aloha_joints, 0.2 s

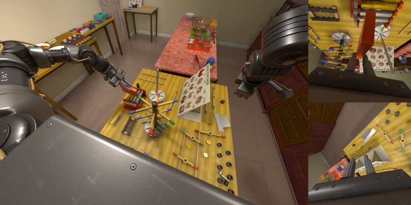R joints 129 16 -124 117 -74 0 117, 547 -222 419, 41 -29 -86, -81 32 -49, 26. L joints 95 68 -111 100 -43 27 32, 505 362 267, 14 -63 -77, 98 -3 21, 20. Torso joints 933. Base. Head 22 54. Camera 118 28 760, 55 22 -81, 37 -93 0
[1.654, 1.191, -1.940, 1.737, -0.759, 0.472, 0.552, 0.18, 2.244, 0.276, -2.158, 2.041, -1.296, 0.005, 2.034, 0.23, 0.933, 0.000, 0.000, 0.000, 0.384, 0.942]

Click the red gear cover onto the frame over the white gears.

[1.546, 1.168, -1.951, 1.619, -0.718, 0.583, 0.573, 0.00, 2.244, 0.277, -2.158, 2.042, -1.296, 0.005, 2.034, 0.23, 0.933, 0.000, 0.000, 0.000, 0.383, 0.942]
